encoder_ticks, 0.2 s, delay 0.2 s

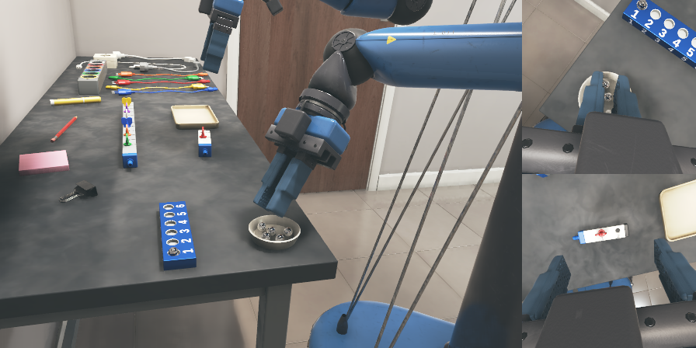R joints 0 0 112 1 -96 -4, 486 -214 915, 27 2 -96, 7 -100 0, 94. L joints -37 -12 95 -39 -76 79, 402 144 796, 48 41 -78, 58 -81 -7, 15. Torso joints 745. Camera 478 622 1049, -11 -91 -40, -99 10 6
2051,2047,3321,2059,954,2003,94,1625,1907,3130,1600,1180,2942,15,745

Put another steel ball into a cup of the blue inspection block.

2052,2047,3321,2059,954,2003,94,1575,1923,3032,1464,1200,3055,15,745
